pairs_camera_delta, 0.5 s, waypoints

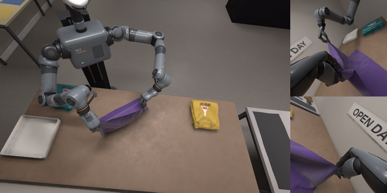R -276 170 796, -7 49 87, 59 72 -37, 0, tips 16 44 124, 24 53 126, 6 50 126, -13 48 121. L -9 39 968, -23 64 74, 78 -33 53, 0, tips 16 -45 120, 25 -59 124, 6 -58 123, -13 -54 121. Base. Camera 1085, 7 -49 -87

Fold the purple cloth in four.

R: position x=+18 y=+44 z=+17 rotation rx=-1.4 ry=+0.9 rz=-0.2 thumb thumb_x=+4 thumb_y=+31 thumb_z=-15 index index_x=-2 index_y=-19 index_z=-9 middle middle_x=+0 middle_y=-11 middle_z=-6 ring ring_x=-1 ring_y=+0 ring_z=+0 | L: position x=+17 y=+46 z=+17 rotation rx=-0.4 ry=-0.1 rz=-3.9 thumb thumb_x=+4 thumb_y=-17 thumb_z=-8 index index_x=-1 index_y=+14 index_z=-6 middle middle_x=+0 middle_y=+6 middle_z=-3 ring ring_x=+0 ring_y=+0 ring_z=+0 | base forward=+0 left=+0 turn_left=+0.0
